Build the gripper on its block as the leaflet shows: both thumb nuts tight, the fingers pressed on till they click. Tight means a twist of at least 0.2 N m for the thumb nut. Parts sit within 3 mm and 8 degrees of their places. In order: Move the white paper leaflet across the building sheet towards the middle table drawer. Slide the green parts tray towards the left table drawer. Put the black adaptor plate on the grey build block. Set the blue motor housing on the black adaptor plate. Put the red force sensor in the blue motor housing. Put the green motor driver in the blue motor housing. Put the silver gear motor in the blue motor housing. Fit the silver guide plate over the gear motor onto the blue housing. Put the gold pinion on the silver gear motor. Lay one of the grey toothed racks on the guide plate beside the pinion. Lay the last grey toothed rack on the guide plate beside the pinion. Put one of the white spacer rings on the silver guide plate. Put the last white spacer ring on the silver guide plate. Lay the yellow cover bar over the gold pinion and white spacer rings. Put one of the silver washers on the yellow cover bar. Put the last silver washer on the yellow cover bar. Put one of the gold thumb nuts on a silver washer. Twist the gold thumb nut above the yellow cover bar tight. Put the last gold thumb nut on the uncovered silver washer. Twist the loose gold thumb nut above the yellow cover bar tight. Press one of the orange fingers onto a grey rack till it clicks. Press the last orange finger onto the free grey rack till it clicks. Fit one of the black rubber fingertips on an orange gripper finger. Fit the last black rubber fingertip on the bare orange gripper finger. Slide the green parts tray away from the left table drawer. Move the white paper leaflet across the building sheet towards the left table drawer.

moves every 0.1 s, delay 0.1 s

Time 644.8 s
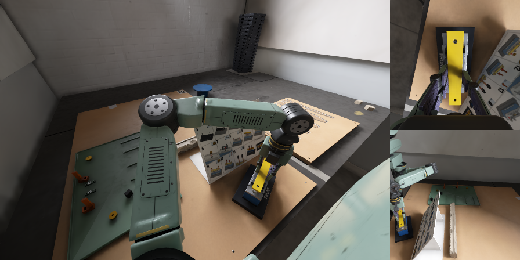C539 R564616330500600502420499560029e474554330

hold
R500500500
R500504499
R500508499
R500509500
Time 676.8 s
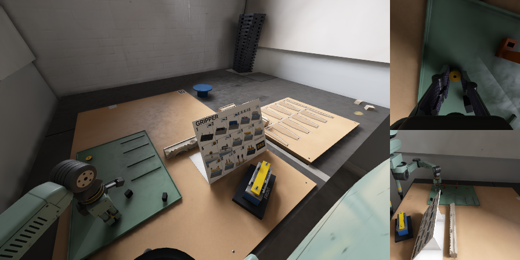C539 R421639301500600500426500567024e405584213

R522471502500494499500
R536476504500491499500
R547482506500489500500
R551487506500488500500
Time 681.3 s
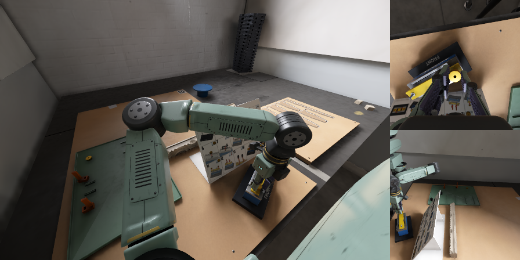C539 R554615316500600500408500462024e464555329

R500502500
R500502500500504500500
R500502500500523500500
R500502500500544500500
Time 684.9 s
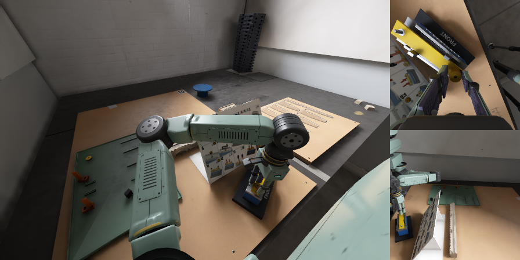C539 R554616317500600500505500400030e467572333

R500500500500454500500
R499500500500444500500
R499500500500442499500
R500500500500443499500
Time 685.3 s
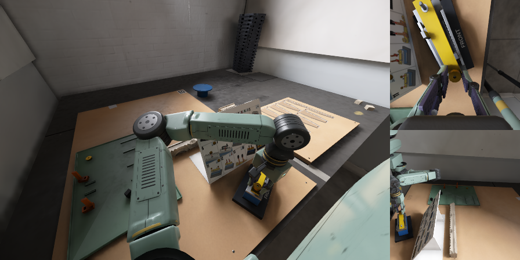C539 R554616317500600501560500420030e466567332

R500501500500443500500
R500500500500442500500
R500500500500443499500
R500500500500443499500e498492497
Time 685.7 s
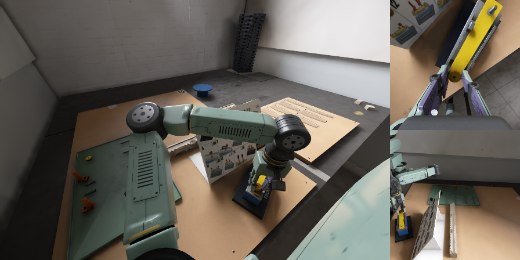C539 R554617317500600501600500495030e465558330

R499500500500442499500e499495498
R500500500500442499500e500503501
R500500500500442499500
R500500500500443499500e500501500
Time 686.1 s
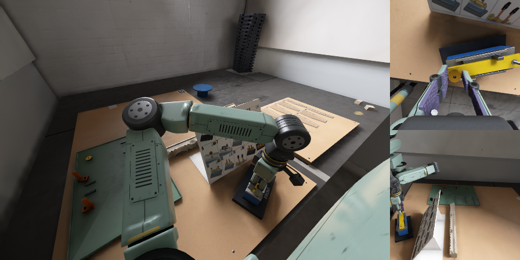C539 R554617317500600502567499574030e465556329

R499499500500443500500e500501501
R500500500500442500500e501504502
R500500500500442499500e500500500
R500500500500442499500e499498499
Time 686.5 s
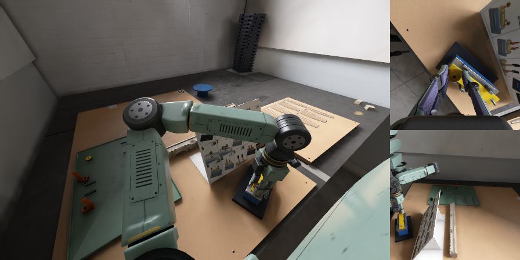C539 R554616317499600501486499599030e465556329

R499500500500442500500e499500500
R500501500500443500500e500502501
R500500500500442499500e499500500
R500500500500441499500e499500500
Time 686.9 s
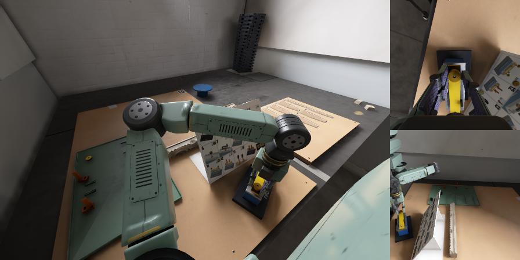C539 R554616317499600501415499553030e465556329

R500500500500442499500e499501500
R500500500500443499500e500496498
R500500499500441500500e500500500
R500500499499442500500
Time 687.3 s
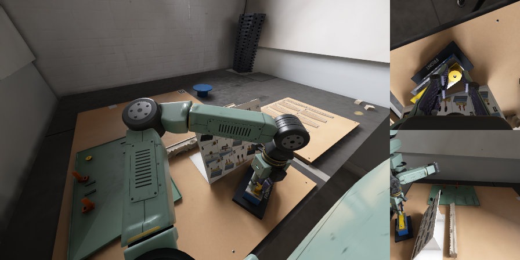C539 R554617317500600501406500467030e464555328

R500500500500447499483e499486494
R500499500500467500500
R500500500
hold
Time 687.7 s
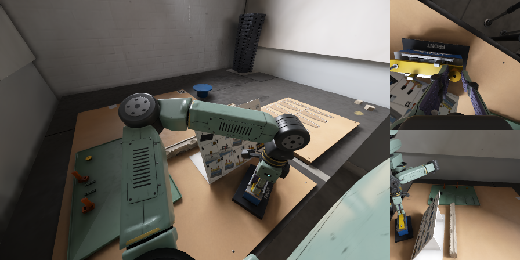C539 R554616317500600501451501413025e464551327

R500500500500500499500
hold
R501500500500500500500
hold
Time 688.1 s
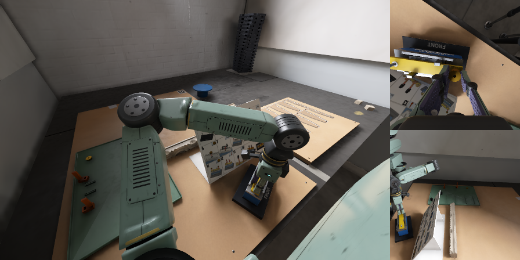C539 R554616317500600500453500412024e464551327

R501500500500504500500
R500500500500525500500
R500500500500547500500
R500500500500557500500e502524509
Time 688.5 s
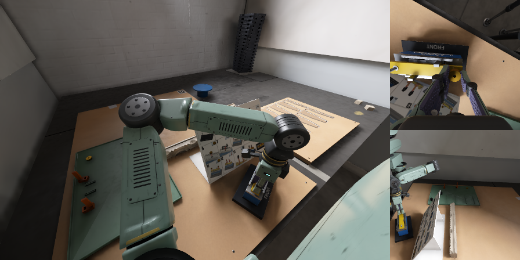C539 R554616317500600500439500421024e464553327

R500500500500559501500
R500500500500558501500
R500500500500559500500
R500500500500558501500e504520506
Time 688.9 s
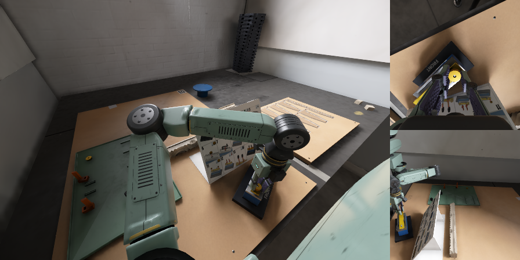C539 R554616317500600500400500496024e465562331

R500500500500559501500
R500500500500559501500e502506502
R500500500500558501500e501498500
R500500500500558501500
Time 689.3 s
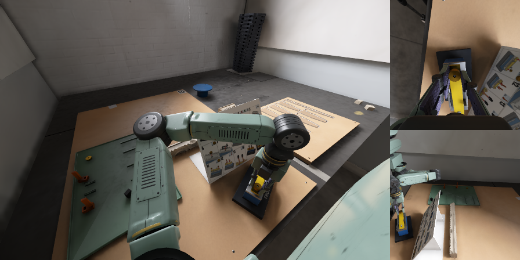C539 R554616317500600501435499576024e466568332

R500500500501558501500e499498500
R500500500501557501500
R500500500501559501500e501503501
R499500500501558501500e499496499
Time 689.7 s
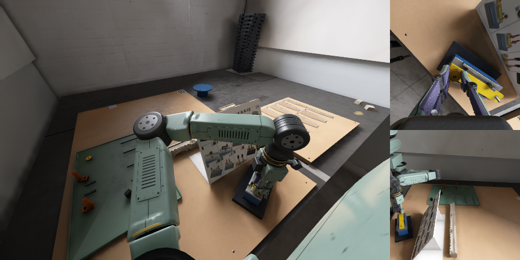C539 R554617317500600501517499598024e466569333

R499500500500559501500
R500500501500559501500e500496499
R500500501500559500500e499497499
R500500501501558500500
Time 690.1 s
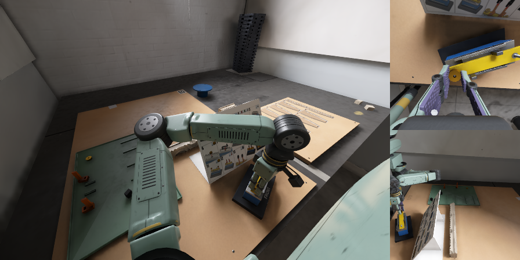C539 R554616316500600501588499548024e466569333

R500500501501559501500e500499500
R500500501501558501500e500496499
R500500501501559501500e501500500
R500500501500559501500e499498500
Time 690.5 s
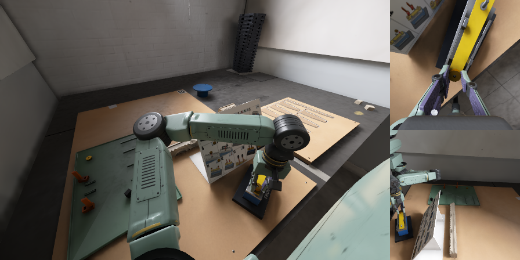C539 R554616316501600501593500462024e466569333

R500500501500559501500
R500500501501558501500
R500499501501553500500
R500499501501534500500
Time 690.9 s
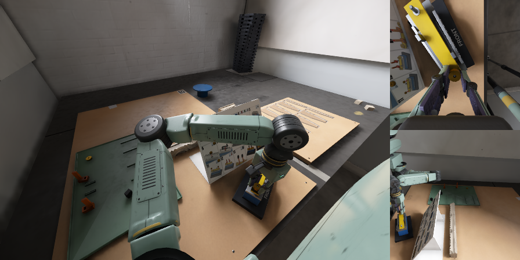C539 R554617316500600500529500404024e466572333

R501499501501512500500
hold
hold
R501499501501500500515
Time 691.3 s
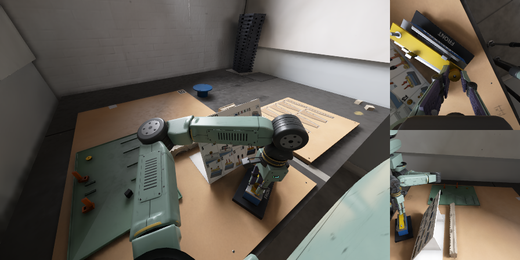C539 R554617316500600500499500400024e467575334

R501499501501500500506
R500500500
R500501499500499500500
R500500500500495500500
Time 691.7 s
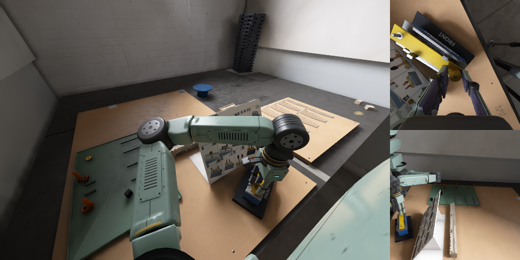C539 R554616317500600501498501400030e467574334

R500500500500475500500
R500500500500453500500
R500500500500444499500
R500500500500442499500
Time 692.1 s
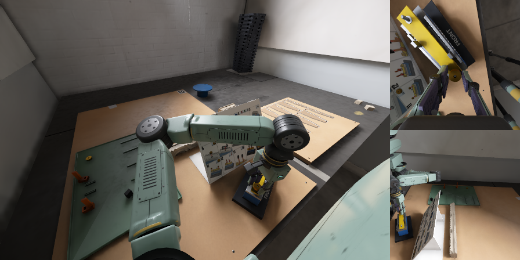C539 R554617317500600501535501406030e467571333

R500501500500443499500
R500500501500441499500
R500500500500442499500
R500500500500441499500
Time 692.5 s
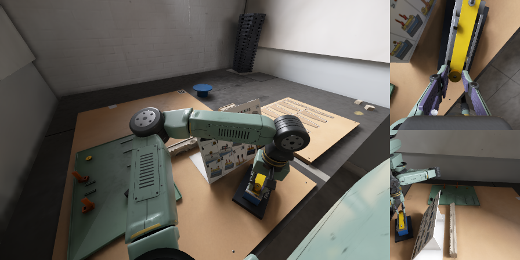C539 R554617317500600502595500468030e465563331

R500500500499442499500
R500499500499442499500e499492497
R500499501500441499500e500495498
R500500501500443500500e500499500
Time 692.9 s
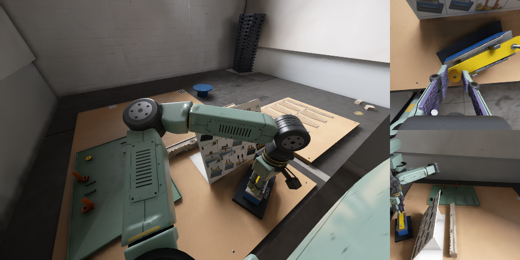C539 R554617317500600501584499554030e464556329

R499500500500442500500e500499500
R500500500500442499500e500503501
R500500500500441499500e500501500
R500501500500442499500e500496498
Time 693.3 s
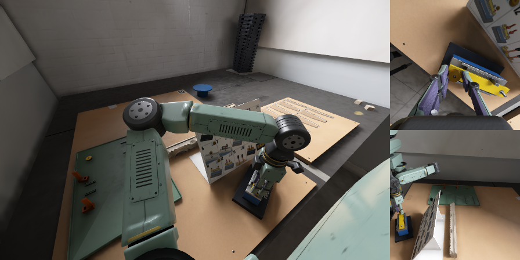C539 R554617317500600501511499599030e465556329

R500500500500442500500e500499500
R499500500500443500500e500500500
R500500500500441499500e500501500
R500500499500442499500e499500500
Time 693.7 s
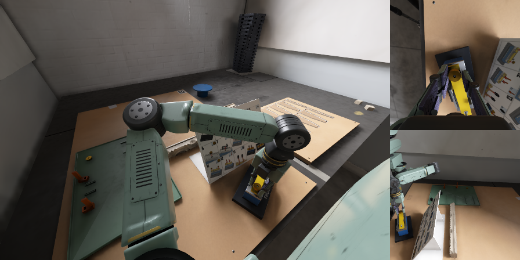C539 R554617317499600501430499571030e465555328

R500500499500441500500e500504502
R500500500500442500500
R500500500500442499500e499499499
R499500500500442499500e498499499
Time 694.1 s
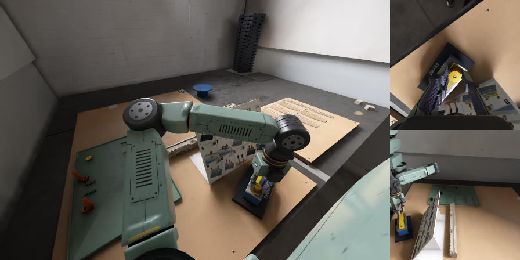C539 R554617317500600501401500490030e465554328

R500500500499442499500
R500500500500446500483
R500500499500467500500
R500500499
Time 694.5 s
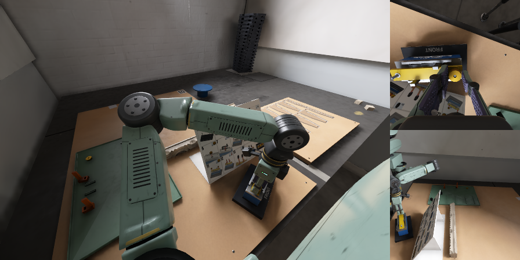C539 R554617317500600501443501418029e464549326

hold
R500499500500500500500
hold
hold
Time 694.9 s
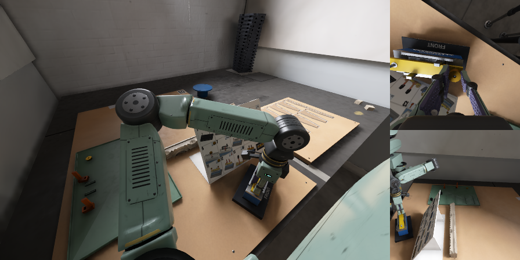C539 R554617316500600500452500412025e464548325

hold
R500499500500504500500e500505502
R500499501500525500500e500514506
R500499501500547500500
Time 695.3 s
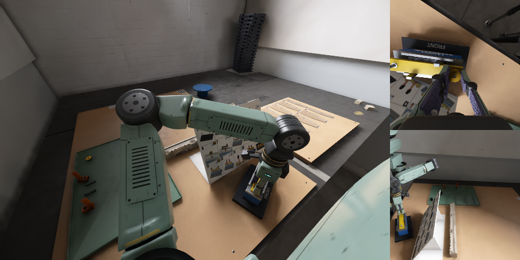C539 R554617316500600500450500413024e464549326

R500499501500557500500
R500499501500558501500
R500499500500558501500e504522508
R500499500500559501500
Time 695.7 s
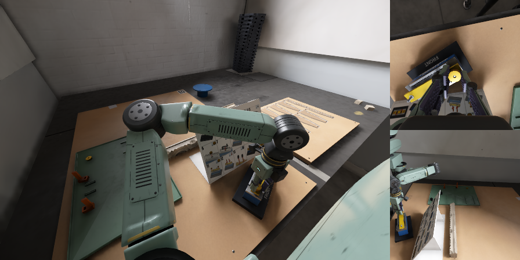C539 R554617317500600500403500474024e464558329

R500499500500558501500
R500499500500558500500
R500499500500558500500e504519505
R500499500500559501500e503509503
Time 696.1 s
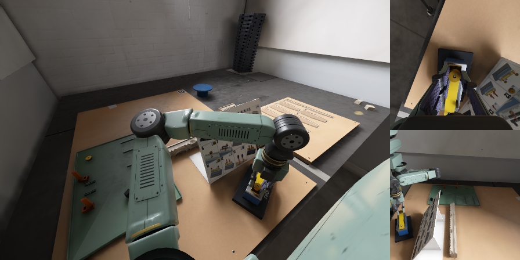C539 R554617317500600500419500559024e465566332

R500499500501559501500e501498500
R500499500501559501500
R500499500500558501500e501495499
R500499500500559501500
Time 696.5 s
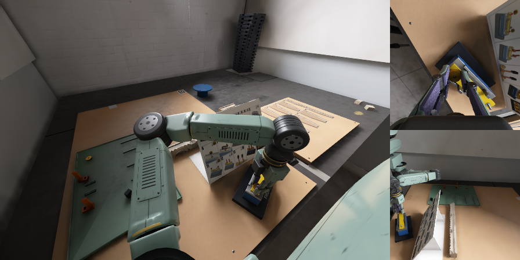C539 R554617317500600501496499600024e466570333

R500499500500558500500e501505501
R500499500500559500500e499497499
R500499500500559501500
R500499500501558501500e500499500
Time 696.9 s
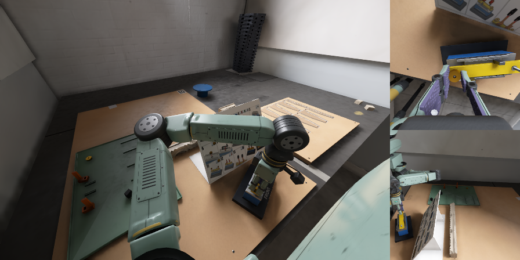C539 R554617317500600501576499565024e466569333

R500499500501559501500e500495499
R500499500500558501500
R500499501500559501500e499499500
R500498501500559501500e499497500
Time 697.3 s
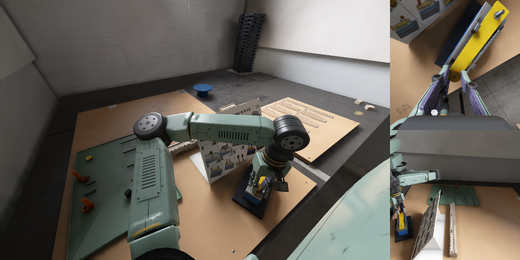C539 R554617317500600501599500483024e466570333

R500498501501558500500e499504501
R500498501501559500500e499496499
R500498501501558501500
R500498501501554501500
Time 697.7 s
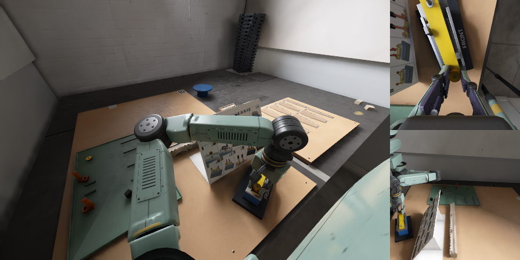C539 R554617316501600500548500413024e466570333

R500498501501534500500
R500498501501511500500
hold
hold
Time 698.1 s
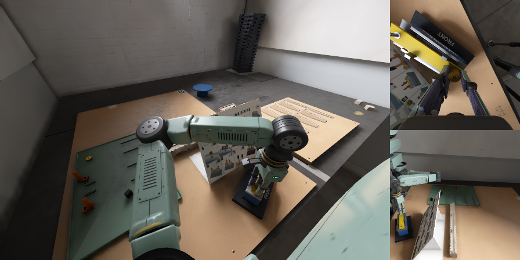C539 R554617316500600500498500400024e467573333

R500498501501500500515
R500498501501500500506
hold
R500498499500499500500
